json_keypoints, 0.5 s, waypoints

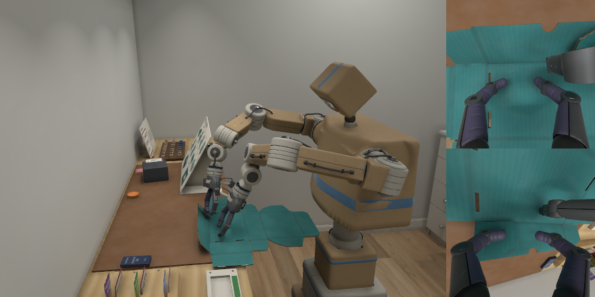R 526 -40 42, 18 35 -92, -21 92 31, 45, tips 0 -31 131, 0 31 131. L 491 38 25, 48 0 -88, -1 -100 -1, 46, tips 0 31 145, 0 -31 146. Base. Camera 560 1185 693, -7 -95 -30, -100 8 -3
{"right": {"points": [503.9, -82.5, 152.2, 532.8, -70.1, 31.9, 518.9, -9.9, 52.5], "thumb": [0.0, -31.2, 130.8], "index": [0.0, 30.6, 130.6]}, "left": {"points": [433.3, 37.9, 129.9, 490.4, 5.1, 24.3, 491.2, 70.9, 24.8], "thumb": [0.0, 31.1, 145.5], "index": [0.0, -31.2, 146.3]}, "base": [0.0, 0.0, 0.000]}

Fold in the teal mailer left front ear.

{"right": {"points": [495.3, -122.1, 186.2, 521.0, -105.1, 65.7, 508.7, -45.2, 89.3], "thumb": [0.0, -30.9, 131.9], "index": [0.0, 30.2, 130.7]}, "left": {"points": [434.0, 37.0, 120.4, 490.2, -0.7, 13.6, 491.0, 78.7, 15.5], "thumb": [0.0, 39.4, 147.2], "index": [0.0, -36.1, 148.3]}, "base": [0.1, 0.0, 0.000]}
